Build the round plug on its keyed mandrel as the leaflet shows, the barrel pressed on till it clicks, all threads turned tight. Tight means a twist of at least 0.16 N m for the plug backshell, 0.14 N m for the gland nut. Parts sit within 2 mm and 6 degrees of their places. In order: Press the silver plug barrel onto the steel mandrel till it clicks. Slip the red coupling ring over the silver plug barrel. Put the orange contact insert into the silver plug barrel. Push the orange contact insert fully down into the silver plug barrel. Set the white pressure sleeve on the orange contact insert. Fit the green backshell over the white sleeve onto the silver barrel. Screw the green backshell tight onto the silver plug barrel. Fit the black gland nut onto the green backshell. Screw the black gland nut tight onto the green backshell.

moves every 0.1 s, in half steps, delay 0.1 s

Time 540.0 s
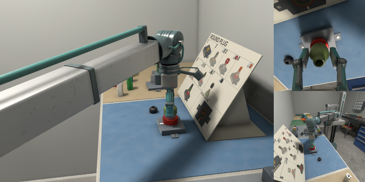C521 R522598458500600500497500400051e507542437

R500500500499328499500
R500500500499328501500
R500500500499328501500
R500500500499330501500
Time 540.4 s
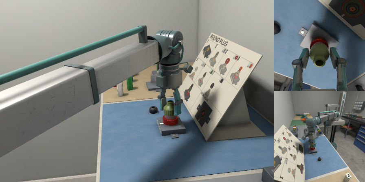C521 R522598458500600500576500435051e507542437

R500500500500330500500
R500500500500328500500
R500500500500328500500
R500500500500328500500
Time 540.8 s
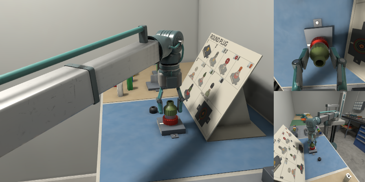C521 R522598458500600500598500518051e507542438

R500500500500328500500
R500500500500328500500
R500500500500332500500
R500500500500354500500
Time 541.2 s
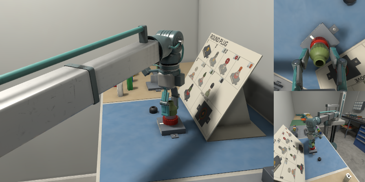C521 R522598458500600500548500588051e507542438

R500500500500382500488
R500500500500422500500
hold
hold
